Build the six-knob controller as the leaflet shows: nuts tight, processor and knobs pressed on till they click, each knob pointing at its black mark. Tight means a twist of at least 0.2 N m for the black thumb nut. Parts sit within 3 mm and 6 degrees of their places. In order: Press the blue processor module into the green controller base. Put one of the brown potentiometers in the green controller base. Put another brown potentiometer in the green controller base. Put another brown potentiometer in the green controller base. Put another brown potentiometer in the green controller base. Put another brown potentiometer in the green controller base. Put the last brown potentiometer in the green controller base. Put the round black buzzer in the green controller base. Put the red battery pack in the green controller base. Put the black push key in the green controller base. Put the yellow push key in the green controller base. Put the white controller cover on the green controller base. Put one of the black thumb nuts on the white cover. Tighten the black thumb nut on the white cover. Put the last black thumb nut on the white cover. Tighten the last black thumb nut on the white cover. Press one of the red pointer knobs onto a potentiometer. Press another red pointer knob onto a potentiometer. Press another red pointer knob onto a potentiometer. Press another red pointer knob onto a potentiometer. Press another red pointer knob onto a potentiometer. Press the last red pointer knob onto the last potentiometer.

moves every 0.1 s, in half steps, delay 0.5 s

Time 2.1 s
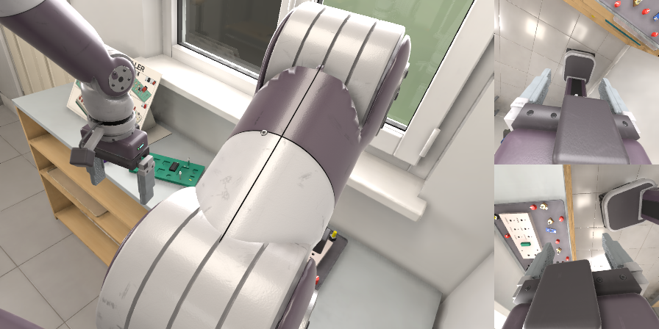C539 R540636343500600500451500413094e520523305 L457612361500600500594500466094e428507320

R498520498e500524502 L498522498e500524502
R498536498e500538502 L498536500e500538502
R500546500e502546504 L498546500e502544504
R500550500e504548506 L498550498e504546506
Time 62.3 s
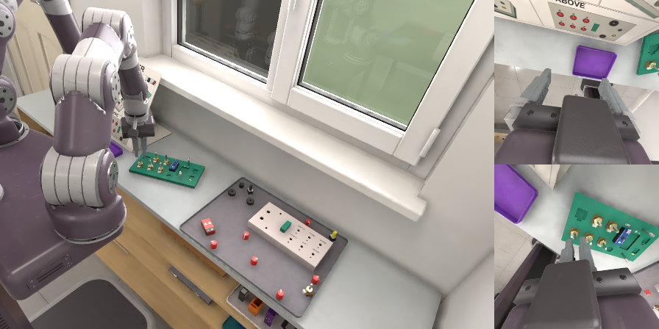C539 R439673461500600500596500526014e440560419 L387664489500600500580500440094e380544461

R605502416498534498500
R605502416498534498500
R605500416498534498500
R605502416498534498500
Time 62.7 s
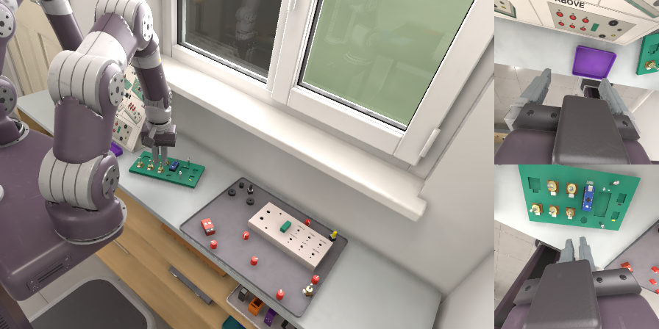C539 R460670445499600501600501502014e453552410 L387664489500600500580500440094e380544461

R605502418498534498500
R603502418498532498500
R603500416498532498500
R605500416498534498500
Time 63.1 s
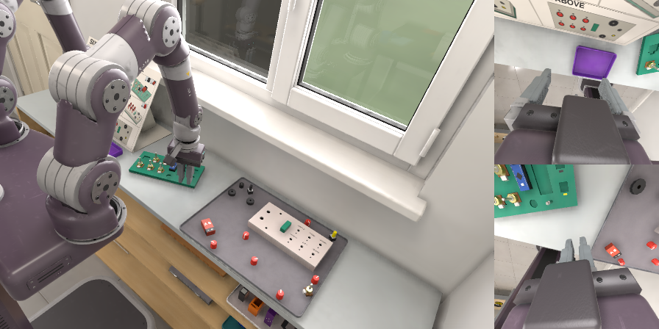C539 R482671428499600501597501477014e467550401 L387664489500600500580500440094e380544461

R605502416498534498500
R605502418498534498500
R605500416498534498500
R603502418496534498500
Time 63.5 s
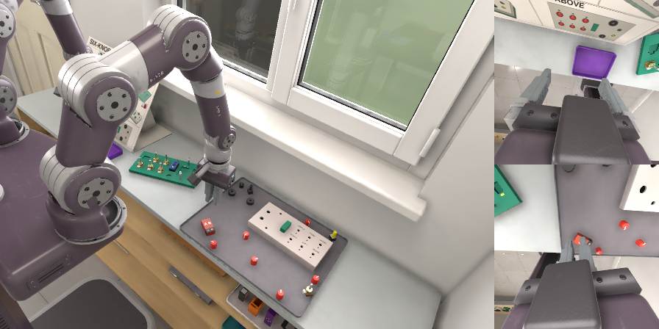C539 R504671411499600501589502454014e481551390 L387664489500600500580500440094e380544461

R603502416496534498500
R603500418498534498500
R605500416498534498500
R603502418498532498500
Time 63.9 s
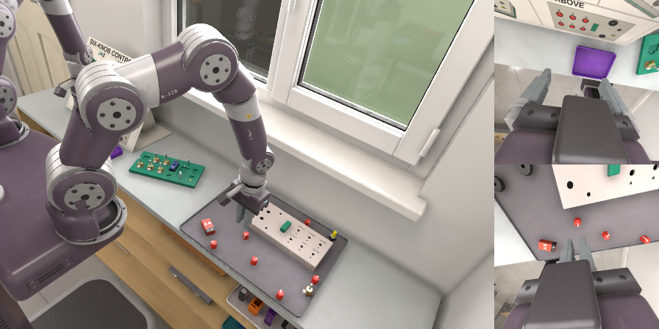C539 R526672393499600501575502433014e493554379 L387664489500600500580500440094e380544461

R599506421498532498500
R580514434498528498500
R553528455498518498500
R527528476498510498500 L498500500
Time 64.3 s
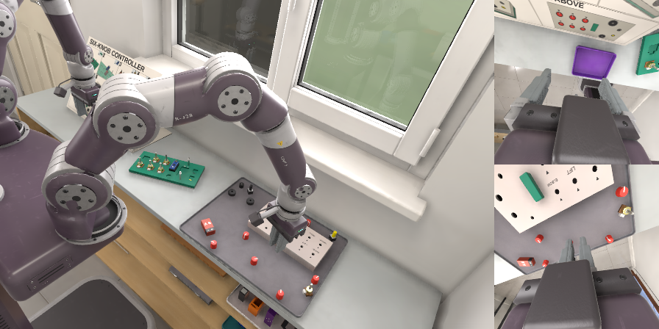C539 R549672376499600501556501417014e504562368 L387664489500600500580500440094e380544461

R511514491
hold
R498496498
R498498498500500498500
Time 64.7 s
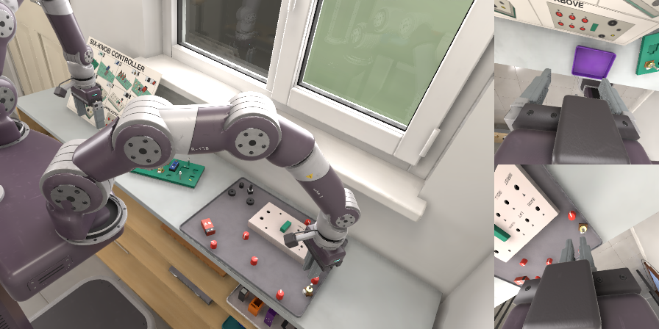C539 R565676363498600500539501408014e513573360 L387664489500600500580501440094e380544461

hold
R498498500
hold
hold
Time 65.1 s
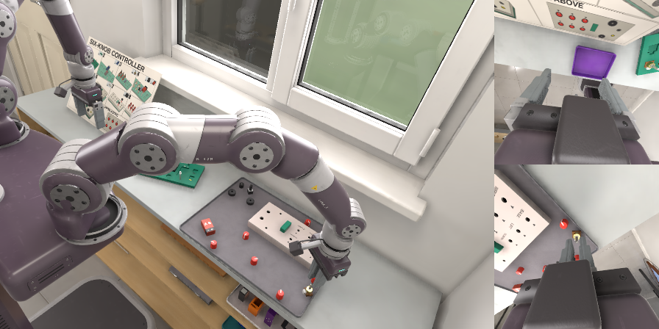C539 R567678362499600500537500407014e514575360 L387664489500600500580501440094e380544461

R496496502
hold
hold
hold
R496514500500500500506
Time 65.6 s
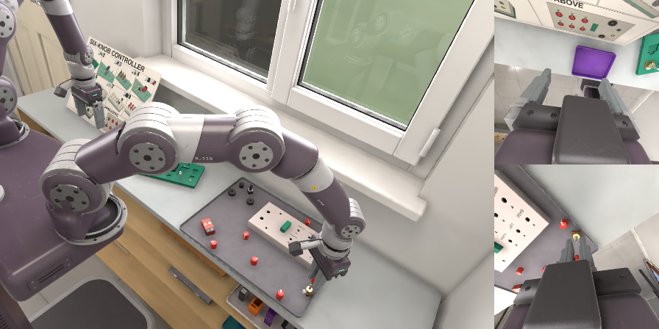C539 R567678362500600500537500407014e514575360 L388664489500600500580501440094e380544461

R496530500
R498538500
R500534500
R498520500
hold
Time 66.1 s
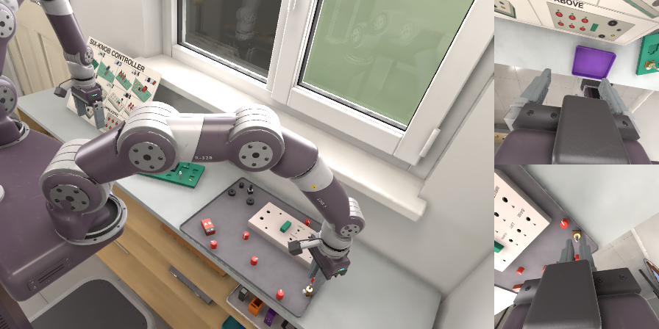C539 R567678362500600500537500407016e514576360 L387664489500600500580501440094e380544461

hold
hold
R498498500502498500480
hold
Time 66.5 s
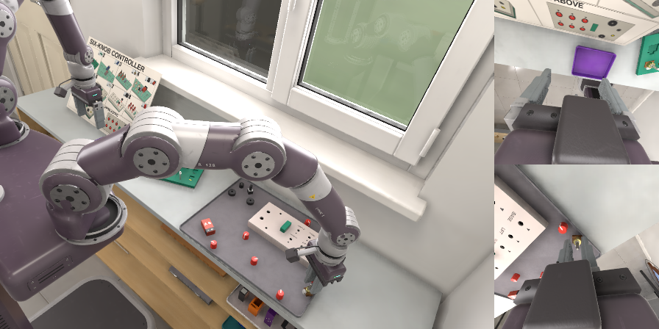C539 R567686362499600500537500407020e516581360 L388664489500600500580501440094e380544461

R498498498500500500500
hold
R498492500
R498464500
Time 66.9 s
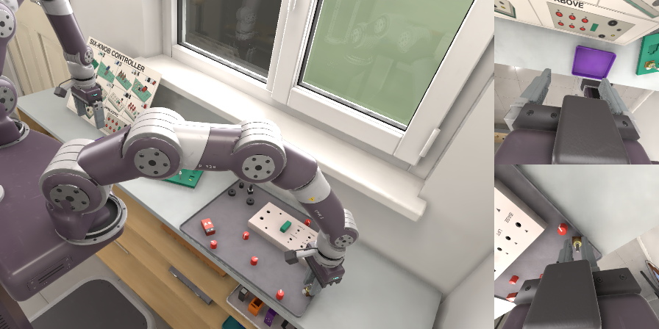C539 R567686362499600500537500407017e516581360 L387664489500600500580501440094e380544461

R494434504
R471420522500492500500
R443424547500482500500
R420448568500476500500
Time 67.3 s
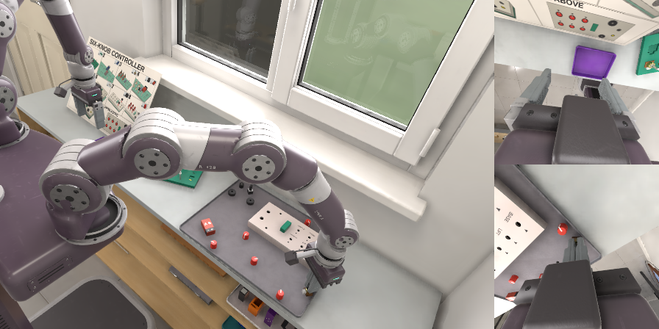C539 R567686362499600500538501407005e516581360 L388664489500600500580501440094e380544461

R405474581500476502500
R401490585500476502500
R401496585502476502500
R399496584502476502500
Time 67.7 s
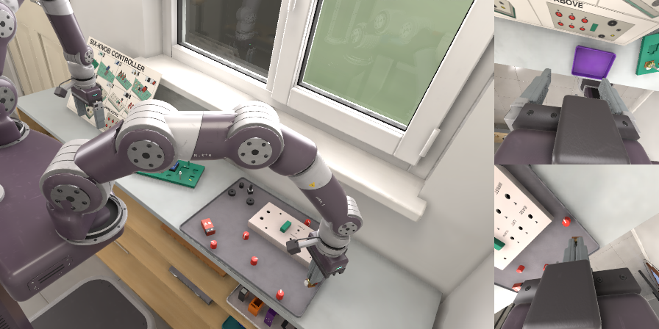C539 R563673365500600500541500409005e509567363 L388664489500600501580501440094e380544461

R397496584500476502500e457470554 Le500500498
R399496584500476502500
R401498585502476502500
R399498584502474502500
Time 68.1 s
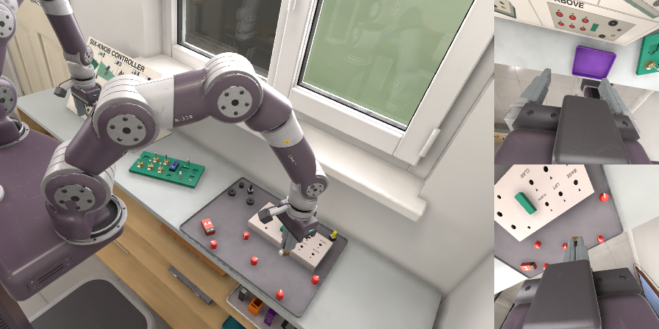C539 R546668380501600499555499417005e501558370 L387664489500600500580501440094e380544461

R399496584502474502500
R401496585502476502500
R399496584502476502500
R399496584502476502500
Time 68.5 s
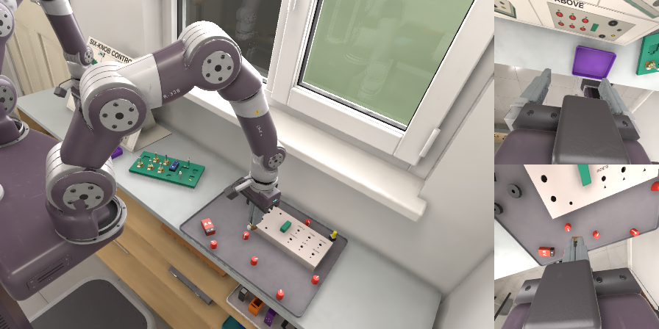C539 R523667400501600499571499429005e488550384 L387664489500600500580501440094e380544461

R399498584502476504500
R399498584502476504500
R401496585502476502500
R399496584502476502500
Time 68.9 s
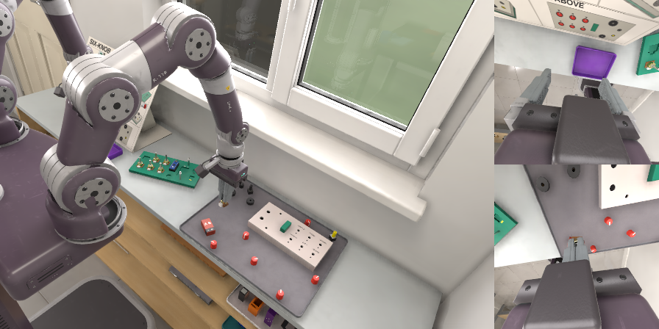C539 R502667419501600499582498443005e475548395 L387664489500600500580501440094e380544461

R399496584502476502500
R401496583502476502500
R399496584502474502500
R401498585502476502500
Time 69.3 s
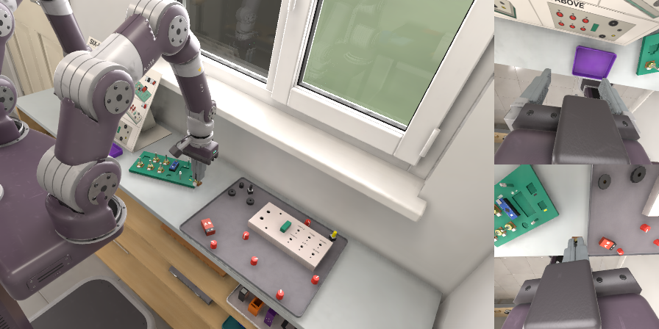C539 R481666437501600499591499459005e463550406 L387664489500600500580501440094e380544461

R403502581502476502500
R407518577502476502500
R420538566502478502500
R454554539502486502500
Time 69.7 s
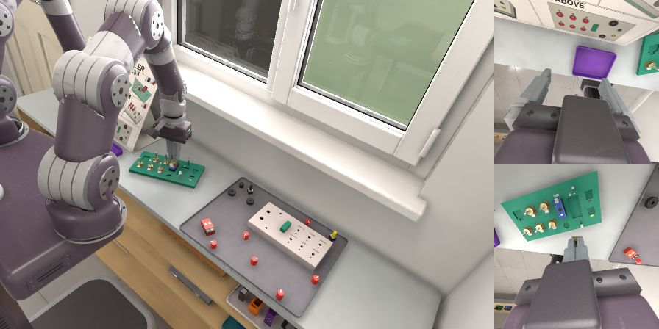C539 R462666453501600499596498473005e453553412 L387664489500600500580501440094e380544461

R485558513
R498548500
R500532496
R500518498
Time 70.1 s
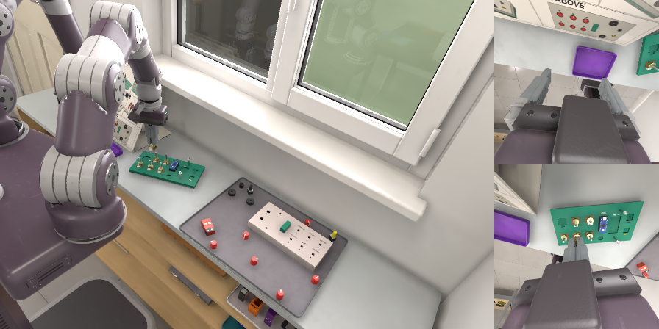C539 R440668473501600499600499493005e439565424 L387664489500600500580501440094e380544460

R500508500
R500502498
hold
hold
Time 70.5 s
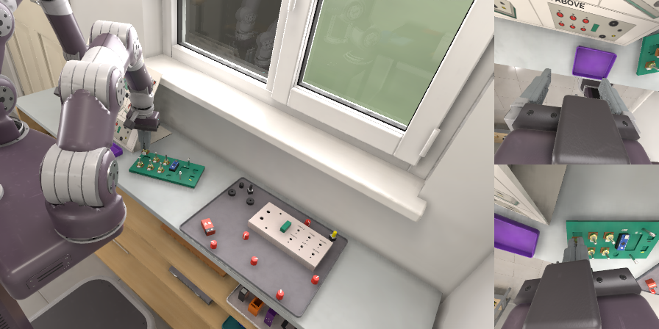C539 R436678476500600499600500497005e438572427 L387664489500600500580500440094e380544460

hold
hold
hold
R502500496
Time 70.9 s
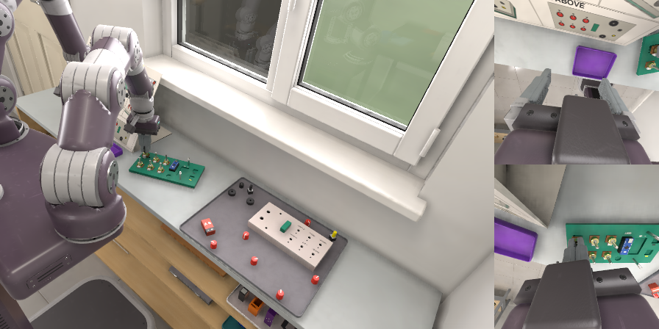C539 R436681476500600500600500497005e438573428 L387664489500600500580500440094e380544460

hold
R502498496
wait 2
R500504498500502500500
R500508498
R500508498500502500500
